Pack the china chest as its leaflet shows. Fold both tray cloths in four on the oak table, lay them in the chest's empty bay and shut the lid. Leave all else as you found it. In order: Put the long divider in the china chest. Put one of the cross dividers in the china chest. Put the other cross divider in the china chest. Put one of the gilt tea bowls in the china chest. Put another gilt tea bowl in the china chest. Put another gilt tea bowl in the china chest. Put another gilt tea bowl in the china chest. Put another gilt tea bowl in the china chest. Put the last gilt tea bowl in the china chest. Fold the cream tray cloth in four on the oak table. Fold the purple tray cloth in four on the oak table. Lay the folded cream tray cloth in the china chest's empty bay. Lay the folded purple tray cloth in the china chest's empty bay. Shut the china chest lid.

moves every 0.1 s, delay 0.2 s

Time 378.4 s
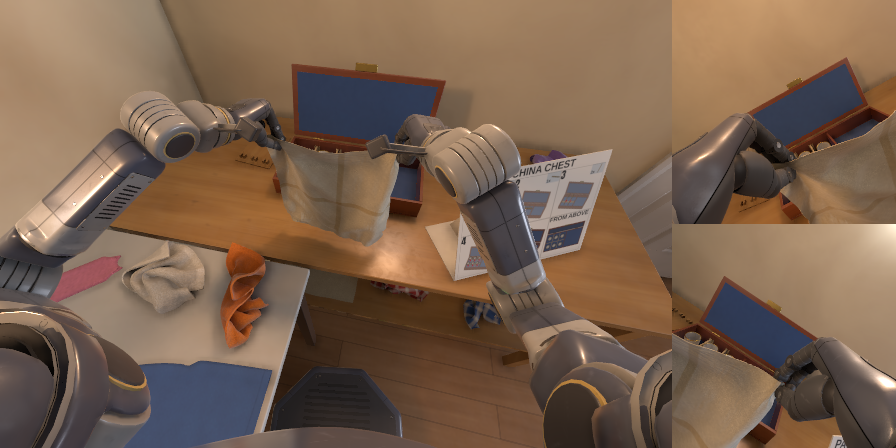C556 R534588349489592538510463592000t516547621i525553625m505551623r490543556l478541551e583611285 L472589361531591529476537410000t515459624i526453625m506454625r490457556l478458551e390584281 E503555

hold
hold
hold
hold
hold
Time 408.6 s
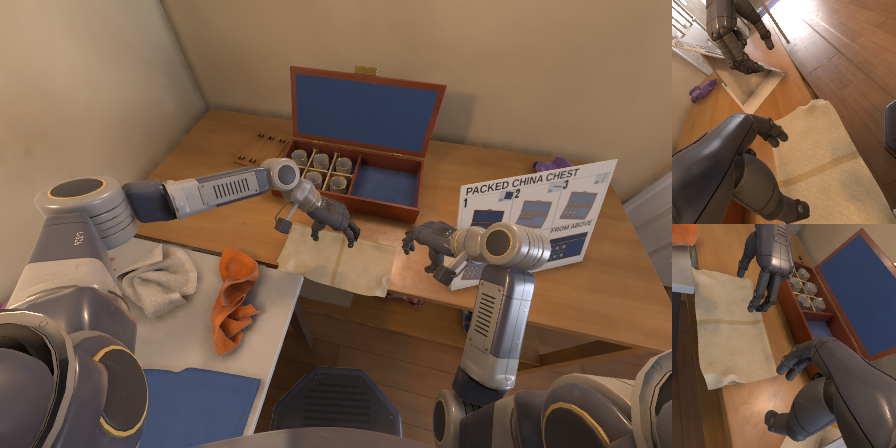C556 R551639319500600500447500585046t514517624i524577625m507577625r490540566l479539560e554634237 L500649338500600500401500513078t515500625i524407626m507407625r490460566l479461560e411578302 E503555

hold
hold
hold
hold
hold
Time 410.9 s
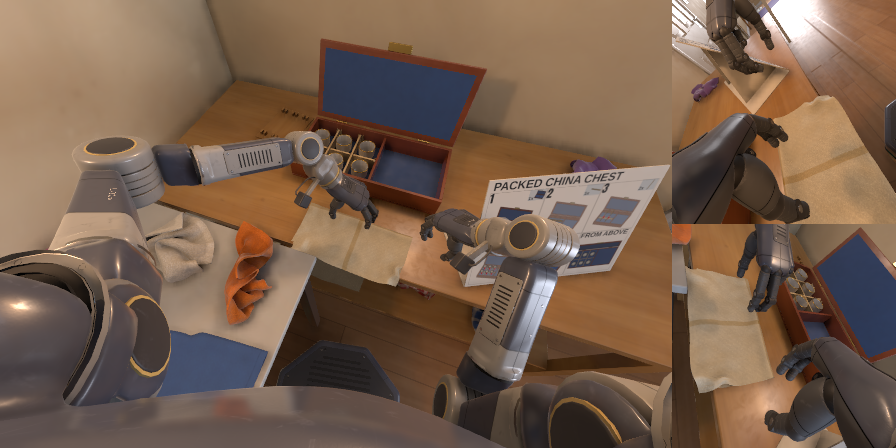C560 R560637315500600500456500590046t514516624i524577625m507577625r490540566l479539560e556633236 L512647340500600500403500524078t515500625i524407626m507407625r490460566l479461560e421577315 E509559

L503521495500503500500t500502500i500498500m500498500
L504524494500504500500m500499500
L504525493500504500500m500499500e510514499
L504524494500504500500e510512499
L503521495500504499500e509513498
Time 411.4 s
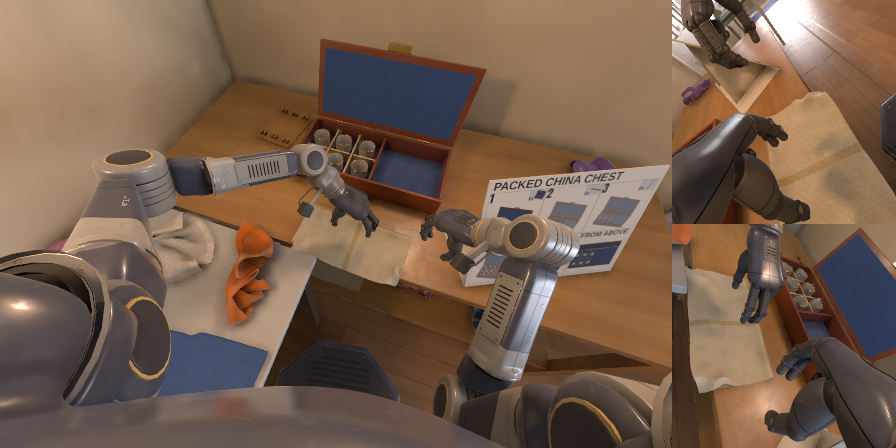C560 R560637315500600500456500590046t514516624i524577625m507577625r490540566l479539560e556633236 L513656338500600500404500528082t515501625i524405626m506405625r490460566l479461560e424583314 E509559

L502517496
L501513497501501500500
L500508498
L500506499
L500506500500500500500
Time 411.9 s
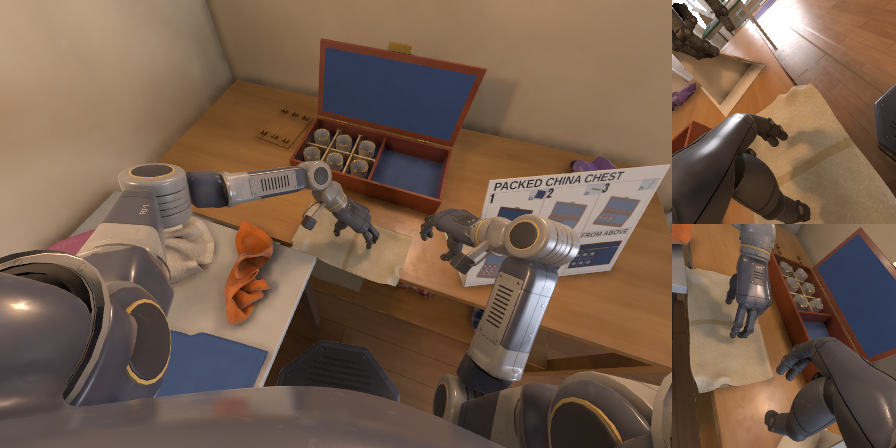C560 R560637315500600500456500590046t514516624i524577625m507577625r490540566l479539560e556633236 L515668336501600500406501534082t515502625i524405626m506405625r490460566l479461560e428589313 E509559

L500505499
L500504499
L500502499
L500500499
hold
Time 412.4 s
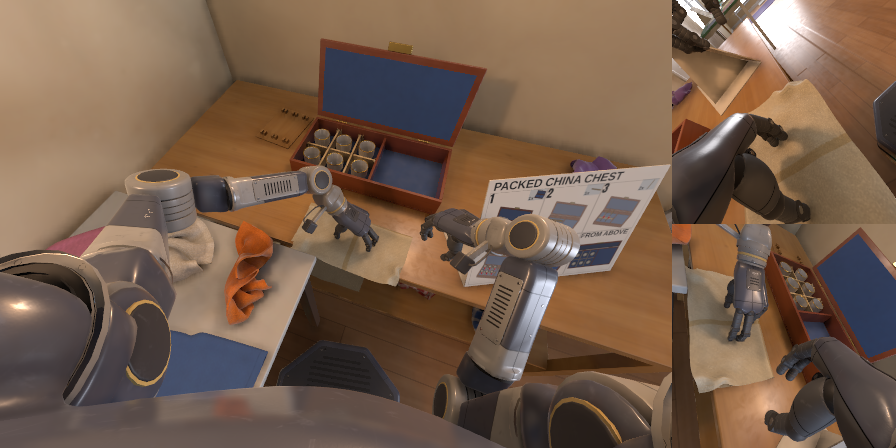C560 R560637315500600500456500590046t514516624i524577625m507577625r490540566l479539560e556633236 L515671336501600500406501534082t515502625i524405626m506405625r490460566l479461560e429591313 E509559

hold
L500500499
L500501499t500498500i500502500m500502500
Lt501489501i499504501m500506500r500500499l500500499
Lt501475500i499511501m500513499r500500497l500500497
Lt502466497i499516500m500517498
Lt501474498i499513500r500500497
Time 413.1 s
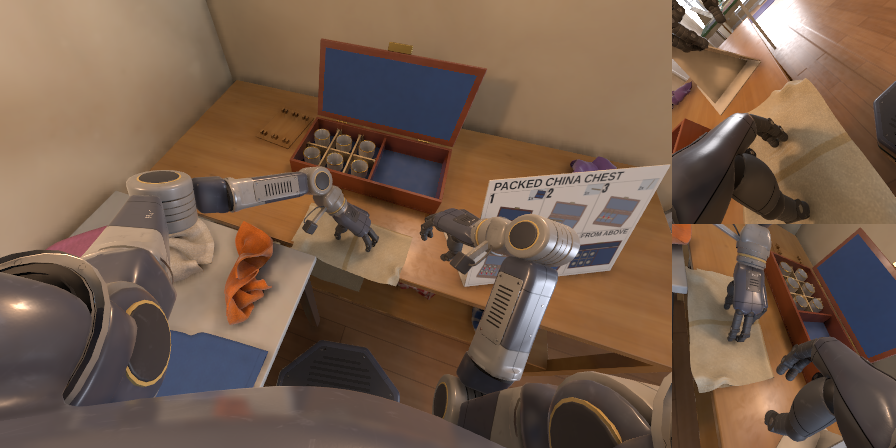C560 R560637315500600500456500590046t514516624i524577625m507577625r490540566l479539560e556633236 L515671336501600500406501534076t515498625i524407626m506407625r490460565l479461559e429592313 E509559

Lt501486497i500511498m500510499r500500497l501499497
Lt500500499i500506499m500504500r500500498l501500498
Lt499512501i501498499m500496501r500500501l500500501
Lt499524502i501489500m500487502r500499503l500500504
Lt499525501i501487500m500485501r500500504
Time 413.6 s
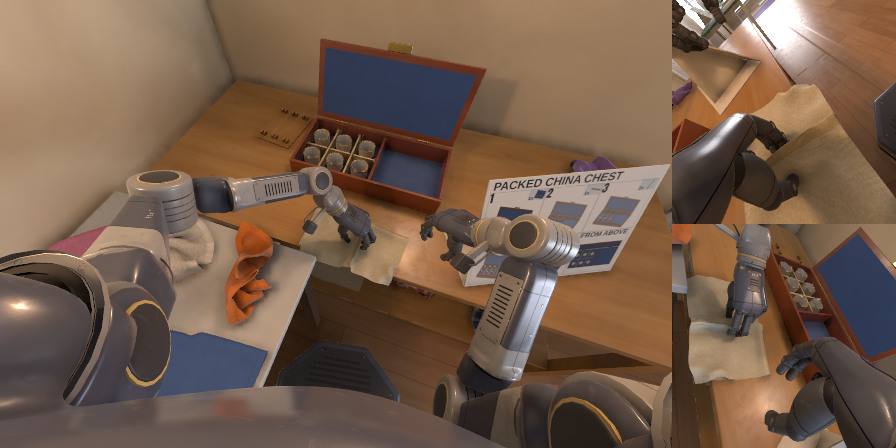C560 R560637315500600500456500590046t514516624i524577625m507577625r490540566l479539560e556633236 L515671336501600500406501534031t516470623i523423625m506425623r490460561l479461555e429592313 E509559

Lt500520500i500488500l500500502
Lt500515499i500495500m500495500r500500502l500500501
Lt500509499
Lt500506500
Lt500494501i500502500m500502500
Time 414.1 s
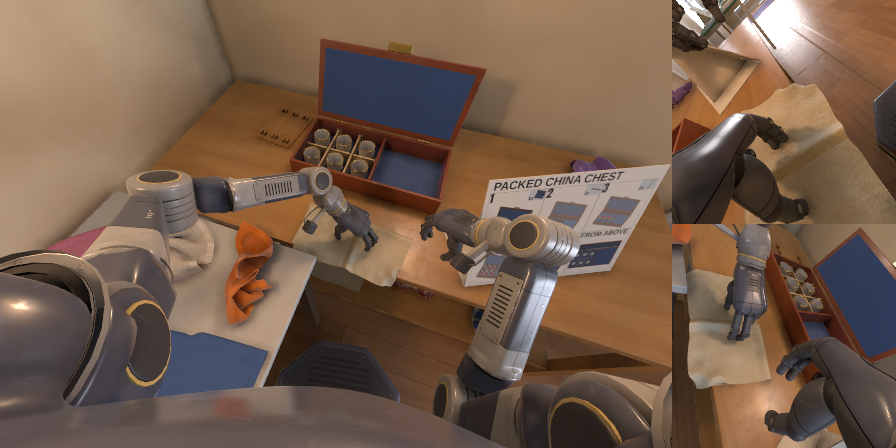C560 R560637315500600500456500590046t514516624i524577625m507577625r490540566l479539560e556633236 L515671336501600500406501534075t515499624i524409625m506410625r491460566l479461559e429591313 E509559

Lt501479501i499508501m500508500r500500498l500500498
Lt502464497i499515500m500515498r500500497
Lt503457493i499519499m500519497l501500497
L500501499t502470493i499517498m500516497r499500497
Lt501488496i500509498m500507499
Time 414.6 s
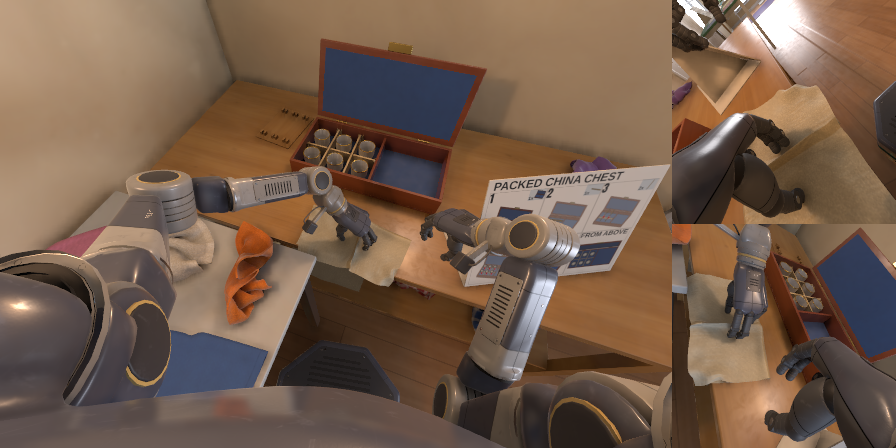C560 R560637315500600500456500590046t514516624i524577625m507577625r490540566l479539560e556633236 L515671336501600500406501534044t516478624i523418626m506421624r491460564l479461558e429591313 E509559

Lt499512503i500497500m500496502r500500501l500500501
Lt498529506i501487501m500486503r500500502
Lt498532505i501485501m500484503l500500503
L500500499i501485501r500500502
Lt499513500i501490500r500500502
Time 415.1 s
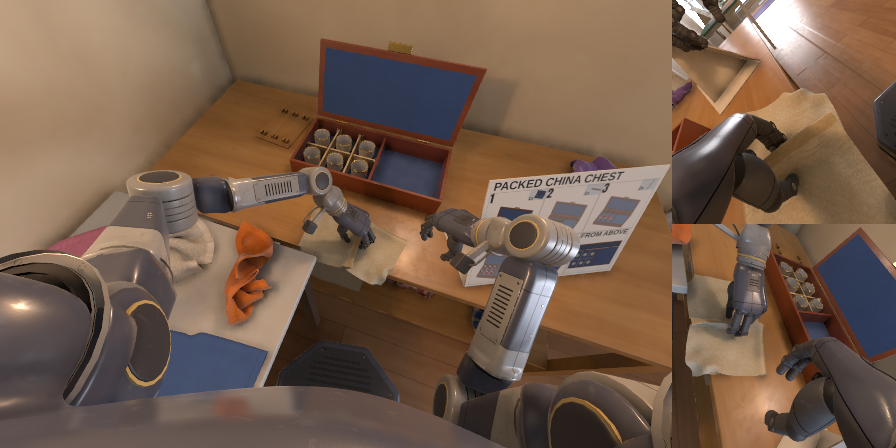C560 R560637315500600500456500590046t514516624i524577625m507577625r490540566l479539560e556633236 L515671336501600500406501534037t516475623i523424625m506423624r490460564l479461557e429592313 E509559

Lt500508500i500497500m500497500r500500502l500500501
Lt500506500i500501500
Li500503500m500497500
hold
Lt500494500i500503500m500502500
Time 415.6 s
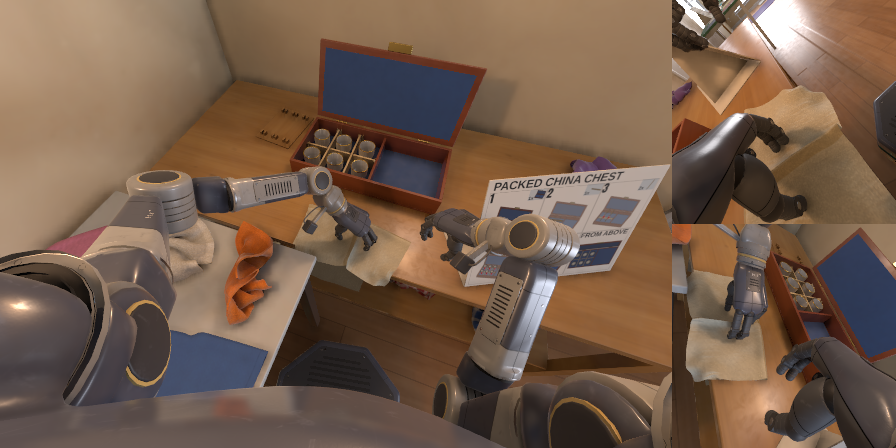C560 R560637315500600500456500590046t514516624i524577625m507577625r490540566l479539560e556633236 L515671336501600500406501534066t515494624i524413625m506415625r490460566l479461560e429592313 E509559

Lt501479499i499509500m500509499r500500498l500500498
Lt502465495i499516499m500516497r500500497l501500497
Lt503463492i499518498m500518496
Lt502477494m500513498r500500498
Lt500497499i500504499m500503500
Lt498518505i501493501m500492503r500500502l500500502
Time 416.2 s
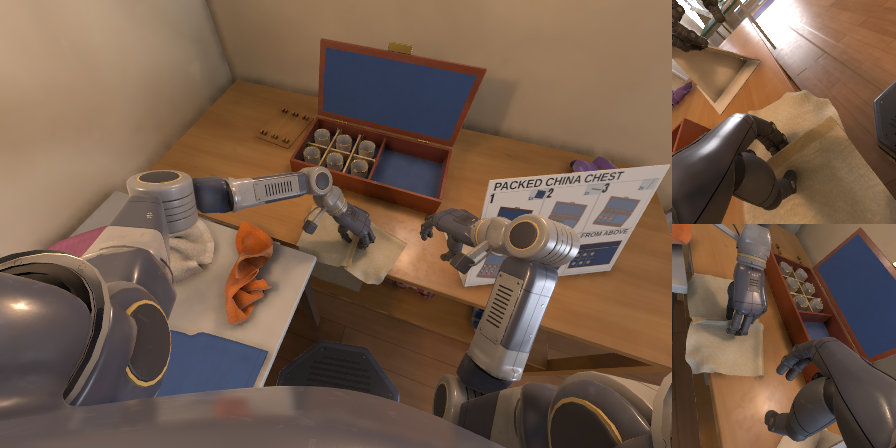C560 R560637315500600500456500590046t514516624i524577625m507577625r490540566l479539560e556633236 L515672336501600500406501534015t517460619i523430624m506431622r490460563l479461557e429592313 E509559

Lt498529506i501487502m500486503
Lt499525505i501487502m500488503
Li501489501r500500502l500500501
Lt500508501i500493501l500500501
Lt500506500i500496500m500499500
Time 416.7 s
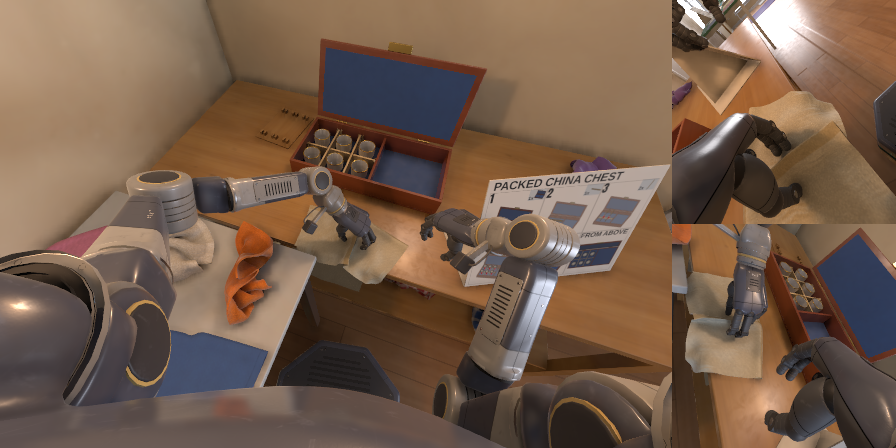C560 R560637315500600500456500590046t514516624i524577625m507577625r490540566l479539560e556633236 L515671336501600500406501534046t515482624i524421625m506421625r490460565l479461559e429592313 E509559

Lt500505500i500501500
Lt500505500i500503500m500499500
Li500503500
Li500503500
Lt500502500m500499500
Lt500497500m500501500
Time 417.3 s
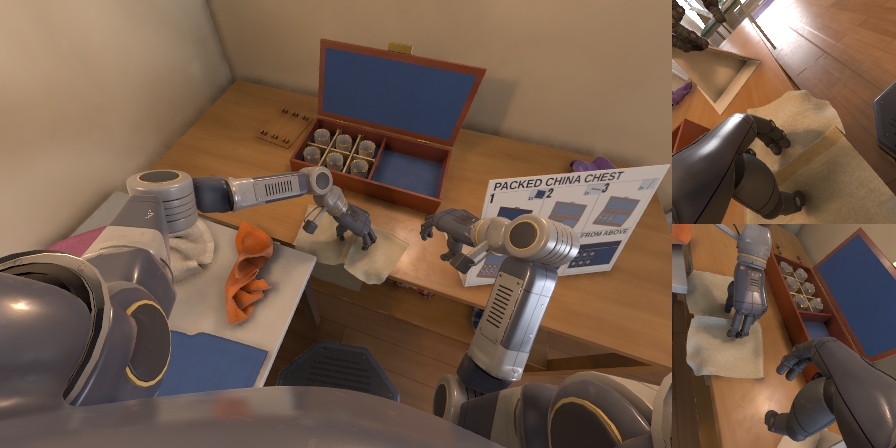C560 R560637315500600500456500590046t514516624i524577625m507577625r490540566l479539560e556633236 L515671336501600500406501534055t515489625i524419626m506420625r490460566l479461560e429591313 E509559

Lt501491499i500503499m500504499r500500498l500500498
Lt501484498i499507499m500507499r500500497
Lt502473495i499513498m500513497l501500497
Lt503466490i498518497m499517495r500500497
Lt502476493m499514497r500500497l501499497
Lt500492498i500508499m500508499
Lt499504503i501501501m500501502l500500499
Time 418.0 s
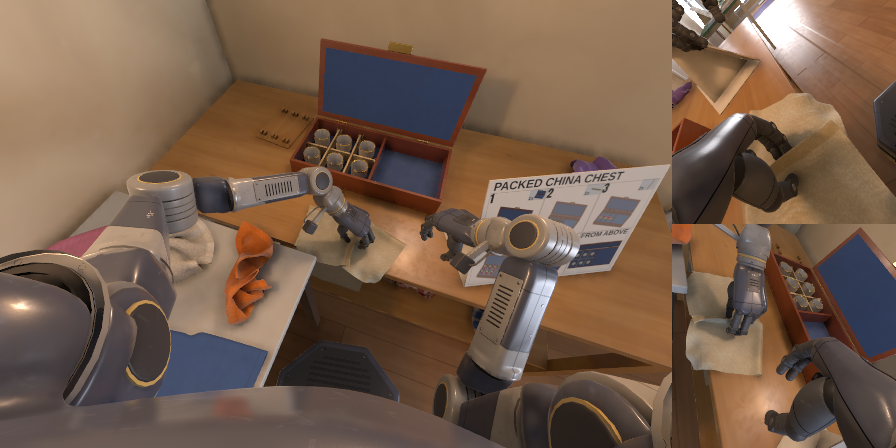C560 R560637315500600500456500590046t514516624i524577625m507577625r490540566l479539560e556633236 L515672336501600500406501534017t517464620i523432624m506433622r490460563l479461557e429592313 E509559

Lt499512505i501496502m500496502r500500502l501500501
Lt498520506i501491502m500490503l500500502
Lt498521505i501489502m501489503l500500502
Li501490502r500500502
Lt500509501i501492501r500500502l500500502
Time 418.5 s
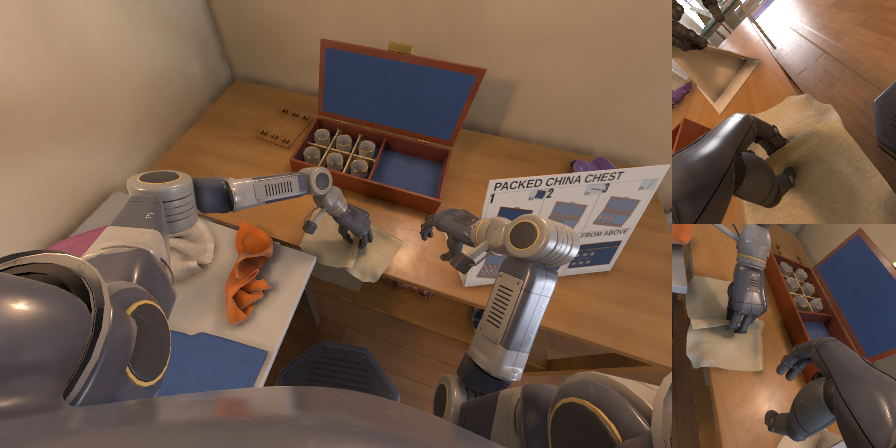C560 R560637315500600500456500590046t514516624i524577625m507577625r490540566l479539560e556633236 L515672336501600500406501534014t516464622i523436624m506435623r491460563l479460556e429592313 E509559

Lt500507500m500499500
Li500496500r499500502l500500502
hold
Lt500503501i500498500
Lt501495500i500502500m500503500
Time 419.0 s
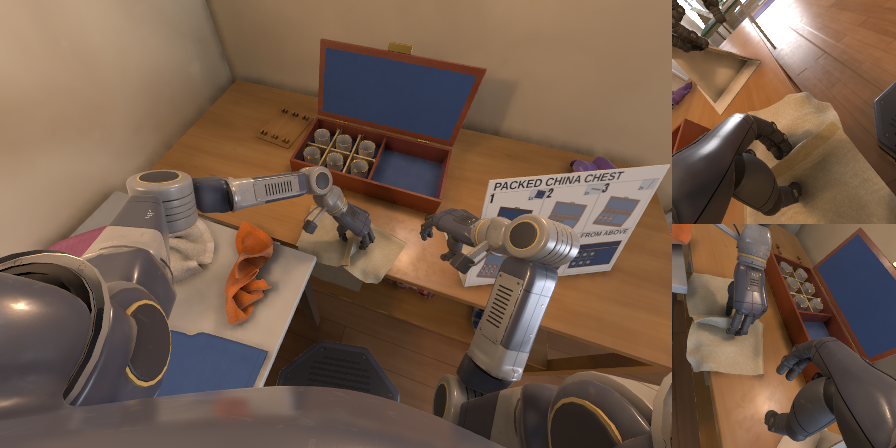C560 R560637315500600500456500590046t514516624i524577625m507577625r490540566l479539560e556633236 L515671336501600500406501534038t515479624i524426625m507428625r490460565l479460559e429592313 E509559

Lt502478495i499511498m499510497r500499498l500500498
Lt504464488i498519496m499517494r500500497
Lt504464486i498520495m499518493l501500497
Lt502482493i499512497m500511497r500500497
Lt500494499i500506499m500505500
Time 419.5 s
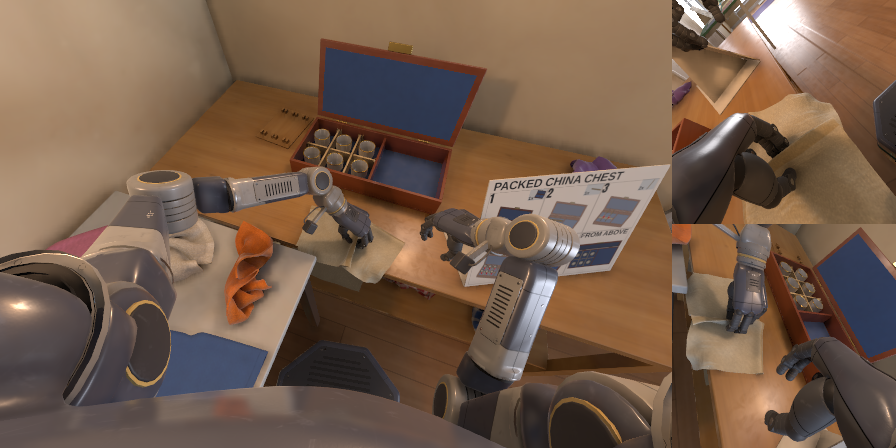C560 R560637315500600500456500590046t514516624i524577625m507577625r490540566l479539560e556633236 L515672336501600500406501534002t517456618i523439623m506440621r490460564l478460558e429592313 E509559

Lt499500501i500503499m500502500r500500499
Lt498511504i500498501m500496501r500500502l500500502
Lt498518505i501494501m500492502
Lt498519505i501493502m500491503r500500502
Lt499512503i501493502m500494502r500500502l500500502
Lt499503501i500499501m500501501r500500502l500501502
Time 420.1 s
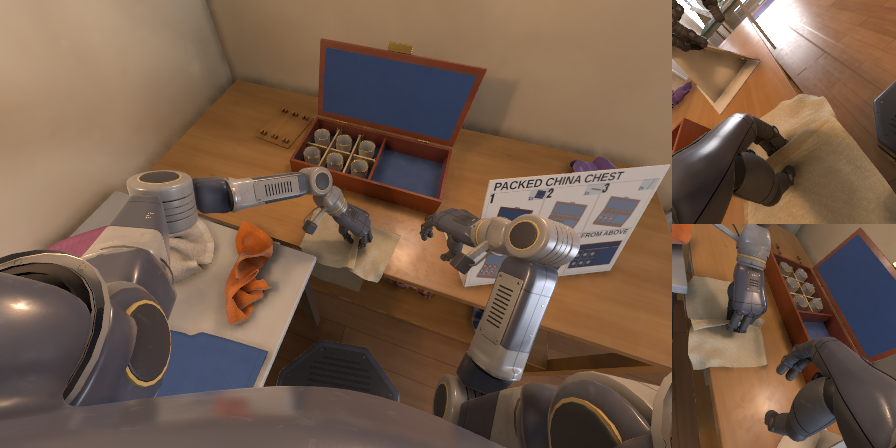C560 R560637315500600500456500590046t514516624i524577625m507577625r490540566l479539560e556633236 L515672336501600500406501534010t516462622i523438624m506438623r490460564l479460557e429592313 E509559

Lt500494500m500502500r500500501l500501501
Lt501489498i499503499m500505499r500499498l500500498
Lt501485497i499505499m500505498r500500497l501500497
Lt501491498i500504499r500500497
Lt500498500i500501500m500501500r500500497l501499497
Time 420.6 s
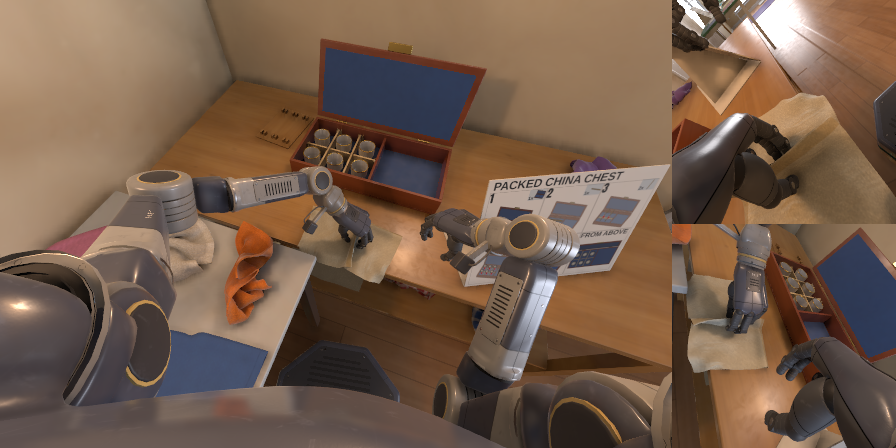C560 R560637315500600500456500590046t514516624i524577625m507577625r490540566l479539560e556633236 L515671336501600500406501534018t515468624i523435625m506435625r490460565l478461559e429592313 E509559

Lt500503501r500500497
Lt499504502
Lt500504501r500499498
Lr500499500
Li501499501r500499501l500500501
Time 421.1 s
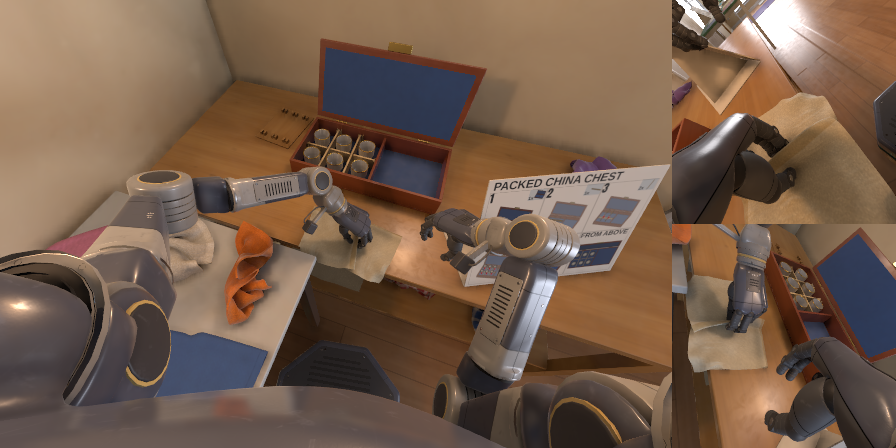C560 R560637315500600500456500590046t514516624i524577625m507577625r490540566l479539560e556633236 L515671336501600500406501534009t515462623i523438624m506438624r490460560l479460555e429592313 E509559

Lt500494498i500503500m500503499r500500502
L500499499t501484494i499508498m500508497r500499500
Lt503474489i498513496m500513495r500499498l500500498
hold
Lt503480490i499511496r500500497
Lt503479490i499512496m499511495r500499497l500499498
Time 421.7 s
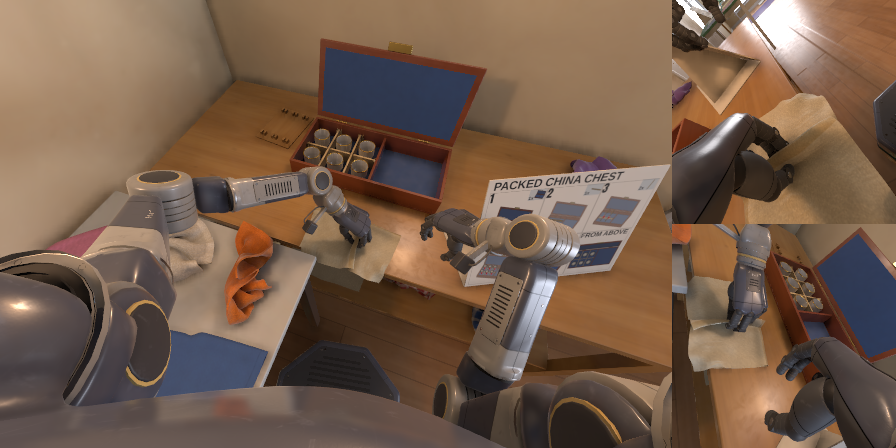C560 R560637315500600500456500590046t514516624i524577625m507577625r490540566l479539560e556633236 L515671336501600500406501534000t516456621i523441624m507442623r490458560l478460555e429592313 E509559

hold
Lm498512494r499499498l500499498
Lt502478489i497513495m498513494
hold
hold
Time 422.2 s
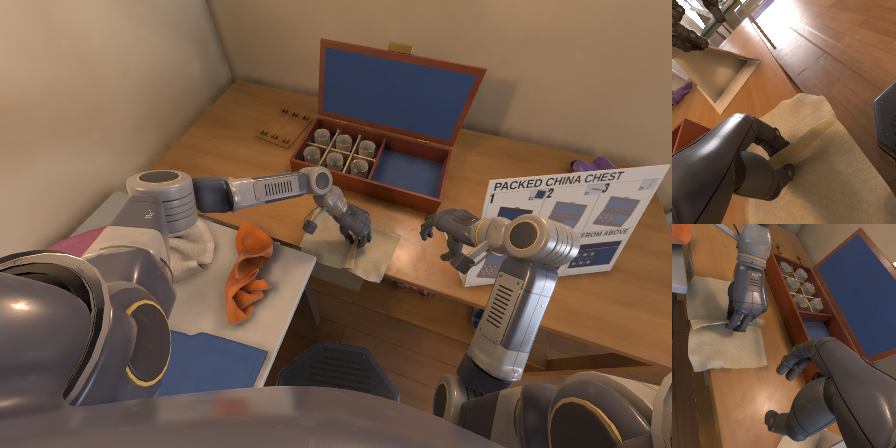C560 R560637315500600500456500590046t514516624i524577625m507577625r490540566l479539560e556633236 L515671336501600500406501534000t516456622i524441625m506442624r490457557l478459552e429591313 E509559

hold
L500498500r500499499
L500497500
L500494501
L500491501
L501488502
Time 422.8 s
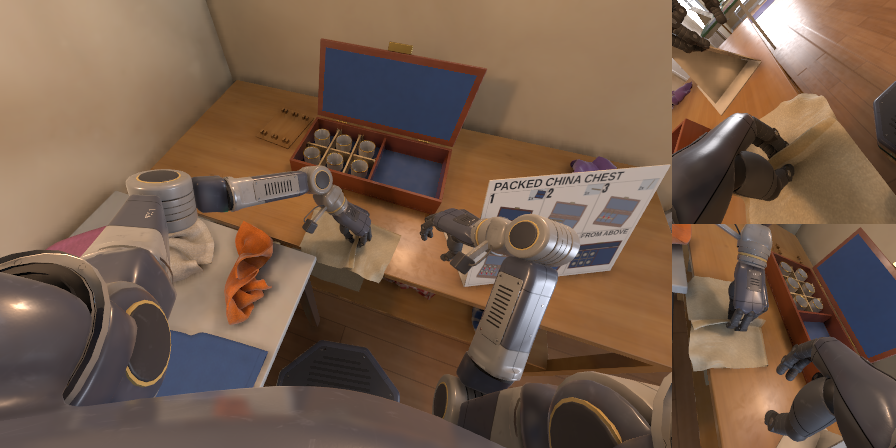C560 R560637315500600500456500590046t514516624i524577625m507577625r490540566l479539560e556633236 L515671336501600500406501534000t515456622i522441625m505442624r490457556l478459551e429591313 E509559

L501486503e501490505
L501484504
L502482506
L502481507
L501481507
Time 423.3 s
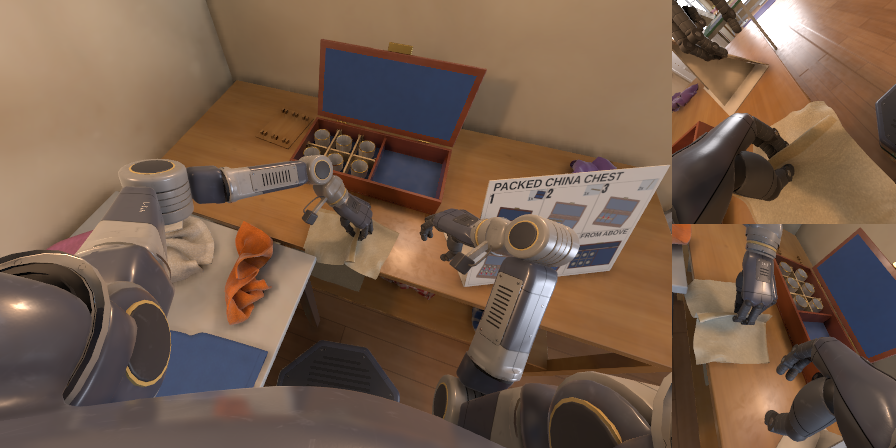C560 R560637315500600500456500590046t514516624i524577625m507577625r490540566l479539560e556633236 L515663338501600500406501534000t515456622i522441625m505442624r490457556l478459551e428587314 E509559

L501480507
L501480508
L501480508e503488506
L501480508500499500500e502488505
L499480508500498500500e499489503
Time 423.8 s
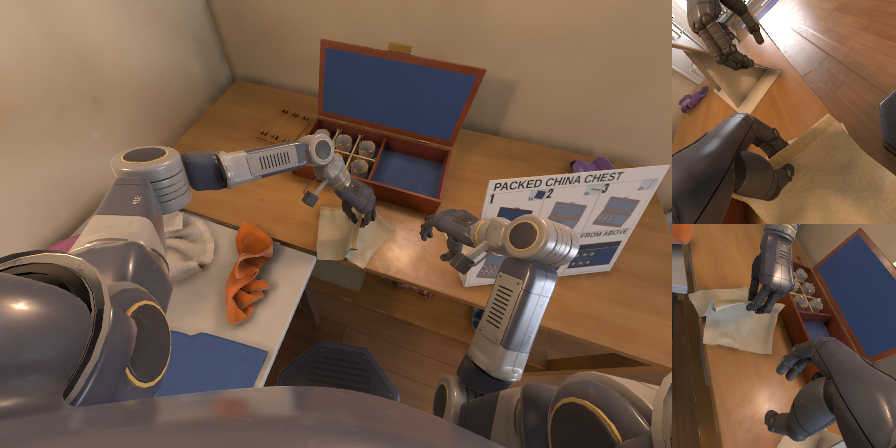C560 R560637315500600500456500590046t514516624i524577625m507577625r490540566l479539560e556633236 L516653343501600500406501534000t515456622i522441625m505442624r490457556l478459551e429582316 E509559

L497480508500497500500e497489502
L494480508500495500500e494488501
L493480508500494500500
L493479508500493501500
L493480507500493501500
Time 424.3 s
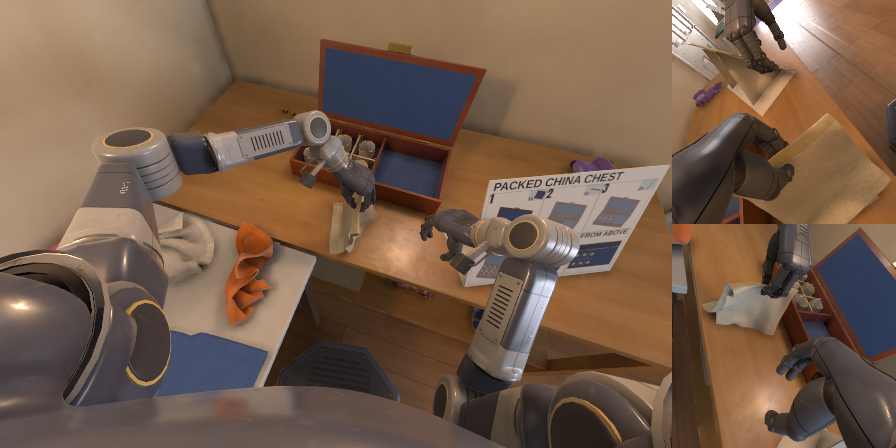C560 R560637315500600500456500590046t514516624i524577625m507577625r490540566l479539560e556633236 L514642348501600500404501528000t515456622i522441625m505442624r490457556l478459551e427576318 E509559

L493482507500494500500
L494484506500495500500
L496488504500496500500
L497493502
hold
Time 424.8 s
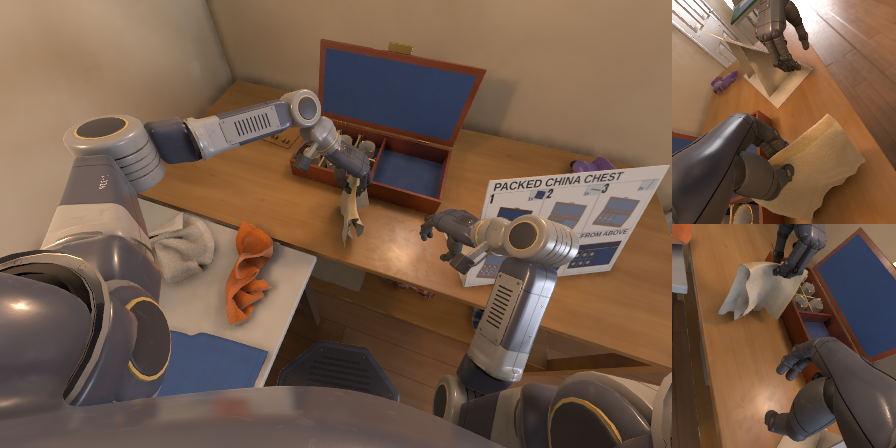C560 R560637315500600500456500590046t514516624i524577625m507577625r490540566l479539560e556633236 L511632352500600500401500516000t515456622i522441625m505442624r490457556l478459551e423570318 E509559

hold
L500499499
hold
hold
hold
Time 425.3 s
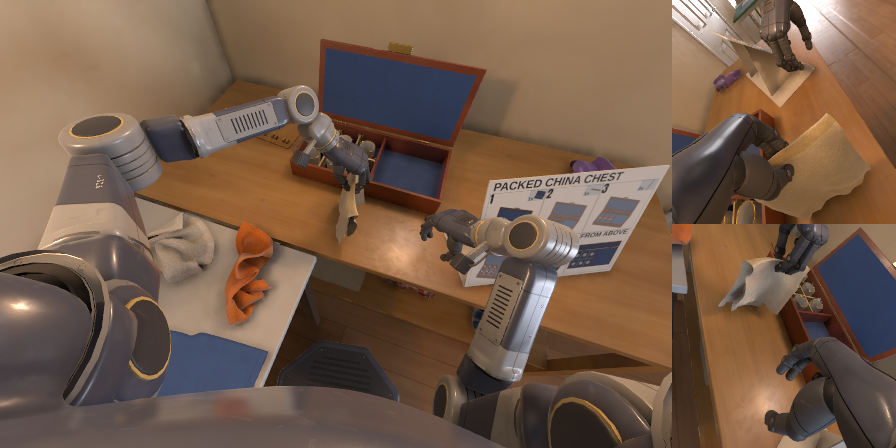C560 R560637315500600500456500590046t514516624i524577625m507577625r490540566l479539560e556633236 L510631353500600500401500516000t515456622i522441625m505442624r490457556l478459551e422569317 E509559

hold
hold
hold
hold
hold
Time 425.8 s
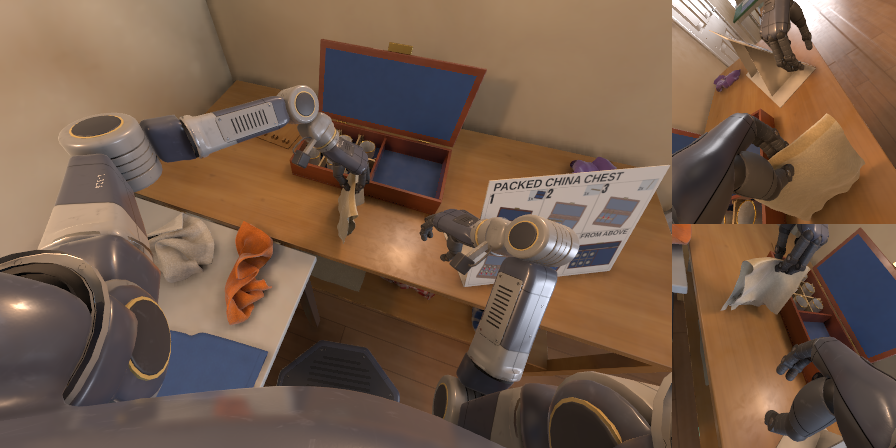C560 R560637315500600500456500590046t514516624i524577625m507577625r490540566l479539560e556633236 L510631353500600500401500516000t515456622i522441625m505442624r490457556l478459551e422569317 E509559

hold
hold
hold
hold
hold
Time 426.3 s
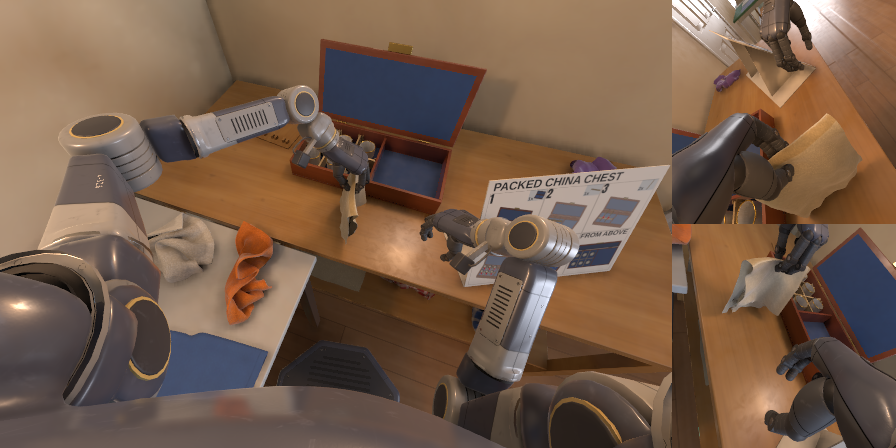C560 R560637315500600500456500590046t514516624i524577625m507577625r490540566l479539560e556633236 L511631353500600500401500516000t515456622i522441625m505442624r490457556l478459551e422569317 E509559

hold
hold
hold
hold
hold
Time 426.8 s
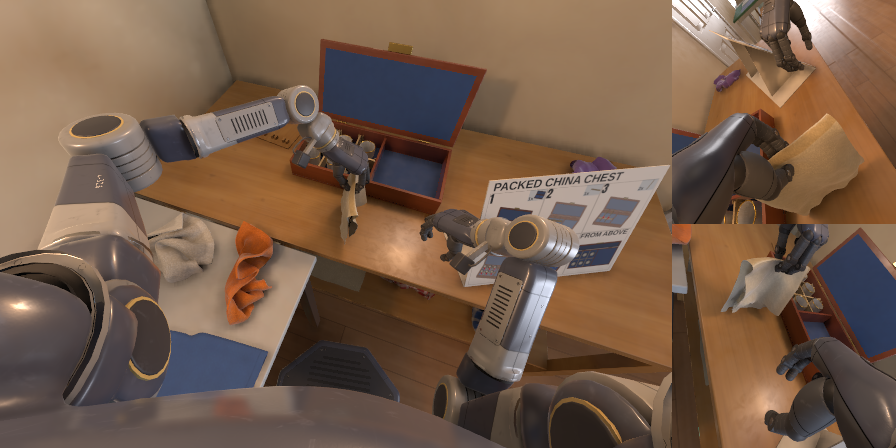C560 R560637315500600500456500590046t514516624i524577625m507577625r490540566l479539560e556633236 L511631353500600500401500516000t515456622i522441625m505442624r490457556l478459551e422569317 E509559

hold
hold
hold
hold
hold
